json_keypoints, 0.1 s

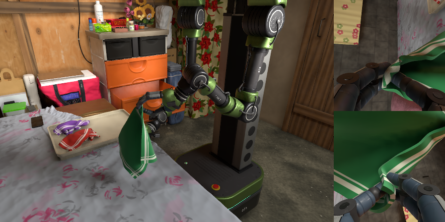R 587 -10 673, 85 40 35, -31 -15 94, 0, tips 0 -7 145, 12 4 147, -12 4 146. L 579 95 849, 83 -51 -21, -20 7 -98, 0, tips 0 8 143, 12 -5 146, -12 -4 146. Base. Camera 947 809 1192, -51 -75 -41, -82 57 0
{"right": {"points": [484.9, -57.8, 631.8, 590.1, -8.6, 663.9, 583.8, -11.6, 682.6], "thumb": [0.0, -7.2, 145.4], "index": [11.5, 3.8, 147.1], "middle": [-11.5, 3.7, 146.2]}, "left": {"points": [479.2, 157.0, 873.9, 577.0, 96.0, 839.2, 581.0, 94.5, 858.7], "thumb": [0.0, 8.2, 143.2], "index": [11.5, -5.2, 146.4], "middle": [-11.5, -4.1, 146.5]}, "base": [0.0, 0.0, 0.000]}

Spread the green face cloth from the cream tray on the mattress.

{"right": {"points": [467.7, -86.7, 651.0, 573.7, -32.9, 670.0, 569.6, -35.4, 689.4], "thumb": [0.0, 22.0, 127.2], "index": [11.5, -19.9, 133.7], "middle": [-11.5, -17.0, 134.3]}, "left": {"points": [466.7, 159.1, 862.8, 563.0, 96.9, 826.0, 567.5, 95.5, 845.5], "thumb": [0.0, -16.0, 128.9], "index": [11.5, 16.6, 134.1], "middle": [-11.5, 17.4, 133.9]}, "base": [0.0, -0.1, 0.000]}
